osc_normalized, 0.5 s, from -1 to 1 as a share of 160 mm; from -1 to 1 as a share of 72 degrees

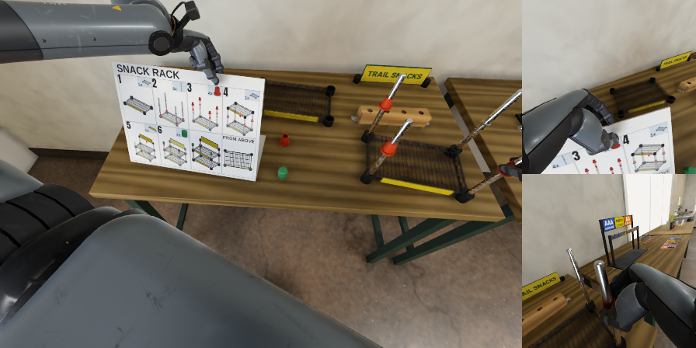R 675 -352 174, 54 52 -67, 75 -66 9, 17, tips 17 28 123, 25 60 125, 6 65 124, -14 43 56. L 527 388 262, 3 -43 -90, -91 -39 16, 15, tips 17 -31 124, 25 -63 125, 6 -63 125, -13 -41 58. Base. Camera 111 33 642, 47 25 -85, 47 -88 0

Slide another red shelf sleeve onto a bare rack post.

[0.000, 0.000, 0.000, 0.000, 0.000, 0.000, 0.95, 0.000, 0.000, 0.000, 0.000, 0.000, 0.000, 0.000, 0.000, 0.000, 0.000, 0.000, 0.000, 0.000, 0.000, 0.000, 0.000, 0.000, 0.000, 0.29, 0.000, 0.023, 0.000, 0.001, -0.020, 0.006, 0.000, -0.016, 0.003, 0.001, 0.006, 0.028, 0.000, 0.000, 0.000]
